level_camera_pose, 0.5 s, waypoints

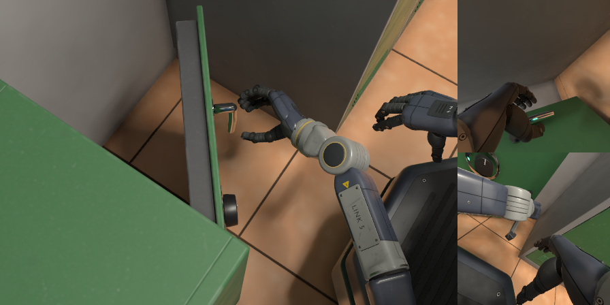R 326 886 370, 0 100 0, -83 0 56, 96, tips 15 -12 123, 21 106 124, 4 106 125, -13 107 122, -28 104 102. L 43 967 446, -83 55 7, -8 0 -100, 46, tips 15 -16 124, 21 -77 125, 4 -77 126, -12 -78 122, -27 -80 109. Camera 1187, 0 93 36, 100 0 0
R581721343500600500417500556096t500500500i500500500m500500500r500500500l500500500 L511742361417555507492500400046t500500500i500500500m500500500r500500500l500500500

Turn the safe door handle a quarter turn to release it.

R582722343500600500417500556096 L511743362417555507492500400046m500499500
